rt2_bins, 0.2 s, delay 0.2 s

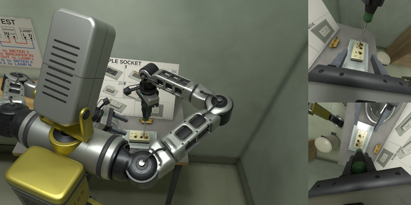R 398 -100 204, 1 0 -100, 64 77 1, 29. L 366 -11 99, 30 -83 -47, -94 -34 0, 70. Base. Camera -283 -329 925, 71 21 -68, 35 -93 8

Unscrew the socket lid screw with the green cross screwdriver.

0 128 129 122 128 128 135 255 128 128 128 128 128 128 93 128 128 128
